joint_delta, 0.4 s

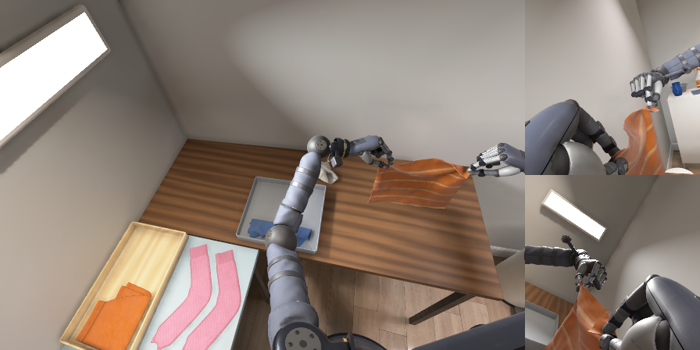R joints 102 43 -124 58 22 73 81, 630 -200 307, 4 75 -66, 18 65 74, 0, tips 15 40 123, 17 53 124, 7 45 63, -10 43 56, -22 42 51. L joints 60 19 -29 67 106 -69 -34, 636 29 307, -12 -72 -68, -44 66 -61, 0, tips 19 -40 123, 17 -54 124, 6 -45 63, -10 -43 56, -22 -42 51. Torso joints 671. Base. Camera 54 213 972, 58 24 -78, 21 -97 -14

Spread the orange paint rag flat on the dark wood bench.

R500500500501500500500500t504527487i505475487m500500500r501500500l501499500 L500500500500500500500501t501474487i505526486m500500500r500500500l500500500 B500500500
